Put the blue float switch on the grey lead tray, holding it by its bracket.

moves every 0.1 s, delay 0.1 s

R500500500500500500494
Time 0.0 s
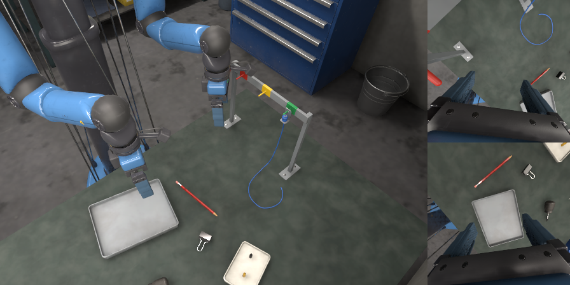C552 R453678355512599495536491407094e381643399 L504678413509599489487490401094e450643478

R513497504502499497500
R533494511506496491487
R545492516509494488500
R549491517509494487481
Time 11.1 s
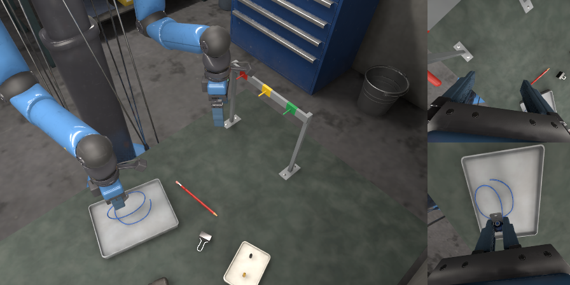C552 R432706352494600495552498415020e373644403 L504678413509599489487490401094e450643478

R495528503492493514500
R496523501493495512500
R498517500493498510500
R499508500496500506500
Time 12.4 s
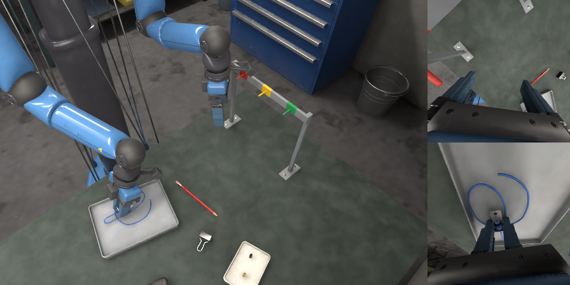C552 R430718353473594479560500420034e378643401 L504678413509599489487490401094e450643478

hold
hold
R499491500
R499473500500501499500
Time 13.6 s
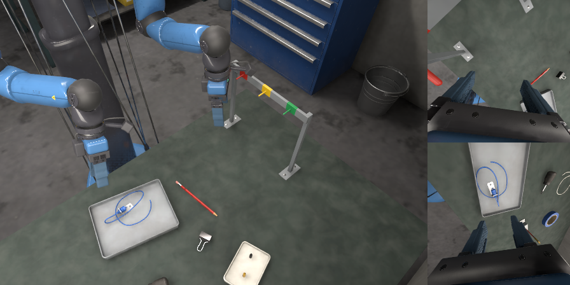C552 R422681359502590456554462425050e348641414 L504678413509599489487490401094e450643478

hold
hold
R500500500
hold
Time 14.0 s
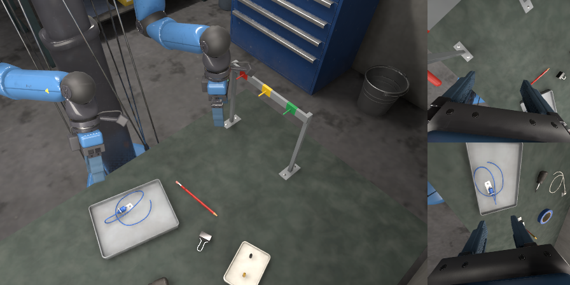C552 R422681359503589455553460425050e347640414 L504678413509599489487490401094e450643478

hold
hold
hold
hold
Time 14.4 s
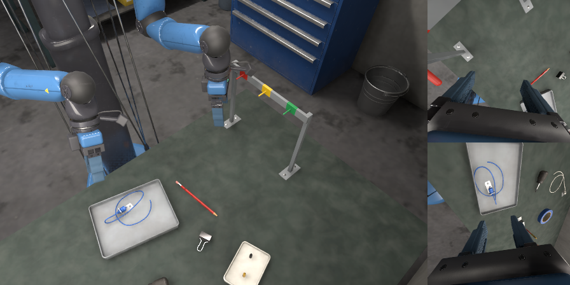C552 R422681359503589455553460425050e347640415 L504678413509599489487490401094e450643478

hold
hold
hold
hold
hold
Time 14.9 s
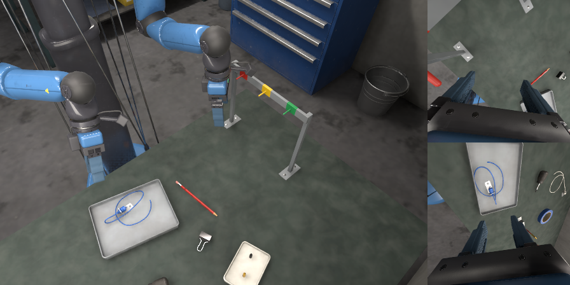C552 R422681359503589455553460425050e347640415 L504678413509599489487490401094e450643478

hold
hold
hold
hold
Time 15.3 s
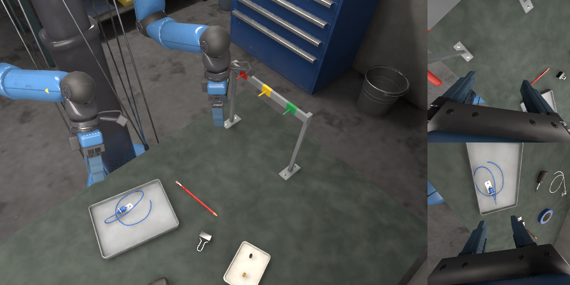C552 R422681359503589455553460425050e347640415 L504678413509599489487490401094e450643478

done
